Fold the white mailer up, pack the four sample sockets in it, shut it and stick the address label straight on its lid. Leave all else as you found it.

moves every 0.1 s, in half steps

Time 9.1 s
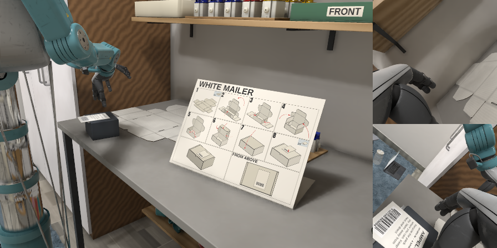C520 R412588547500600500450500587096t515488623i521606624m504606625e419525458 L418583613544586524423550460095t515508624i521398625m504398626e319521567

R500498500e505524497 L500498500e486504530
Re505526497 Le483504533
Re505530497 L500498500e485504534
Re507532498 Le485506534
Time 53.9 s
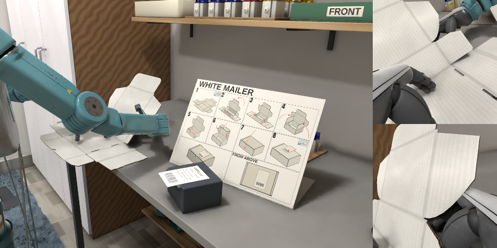C520 R448615531423552537546507588000t510543619i523547625m503551626e431568442 L407617525513594468415494448095t515508624i521398625m504399625e312579554

R522492461499504476500 Lm498494500
R522492461499502476500t500499500i499500500m500498499
R522492461500502474500t501516493i498488494m501493496
R520492460500502474500t503529484i496478488m501488493
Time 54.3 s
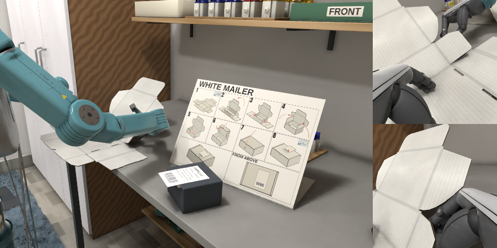C520 R453614523435565538549498587000t510545618i523542622m503551625e433570428 L407617525513594467415494448095t515508624i521398625m504398625e312579554

R518490460500502474500t504531481i496480488m501487492e510492441
R508486465499498479500t505529483i498488493e511488446 Lm499495501
R481478479497488485500t507526485i500489493m502483490
R458472494493480486500
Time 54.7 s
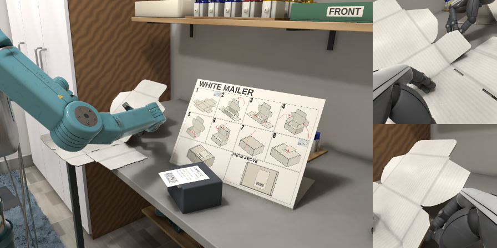C520 R452610517443575534544492590000t510551617i519536619m508555627e435568417 L407617525513594468415494448095t515508624i521398625m504398625e312579554

R451476503493474484500t507525486
R453484510493472481500t508525485i499489492
R455490517494470476500t508525485m498481489
R458494522496472473500t508525486i500490493m497481490 Lm498494501
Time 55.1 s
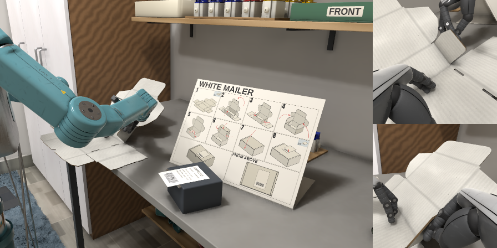C520 R442607518451585520524491597000t509552617i519535618m505556628e437565418 L407617525513594468415494448095t515508624i521398625m504398625e312579554

R460500526499476470500t507518491i500495496m499483491 Lm498494501
R462504533501480470500t506511496i501499498m500485492 Lm498494502
R462512539503480468500t504504500i502503500m498488494
R464522543503482468500t504498503i503507502m500491496
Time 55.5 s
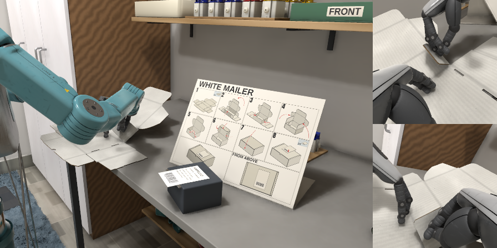C520 R435609525469594514506487599000t509552619i520538618m502556628e437565423 L407617525513594468415494448095t515508624i521398625m504398626e312579554

R470534545500484469500t503491506i503511505m501494498
R478530539500486474500t503491505 L497518497
R487494513500492484500t502492503 L497502497
R490460484501496493500m500496498 L500486500495504509500
